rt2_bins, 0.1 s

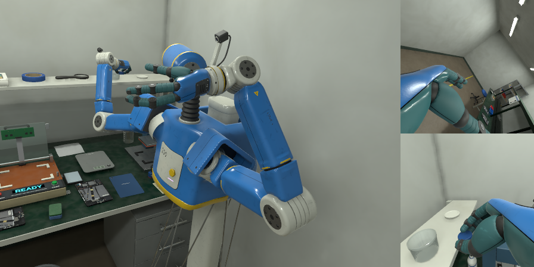R -12 -814 1272, -20 -74 -64, -98 12 17, 19, tips 15 29 124, 21 60 124, 4 67 126. L 396 306 1521, 74 -68 -1, -65 -71 26, 96, tips 15 12 123, 21 -106 124, 4 -106 125. Base. Camera 667 863 1673, -57 -73 -39, -81 57 11

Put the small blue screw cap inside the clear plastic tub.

0 127 113 131 127 128 127 243 128 128 128 128 127 128 128 128 128 128 128 128 128 128 128 0 128 128 128 128 128 128 128 128 128 128 128 128
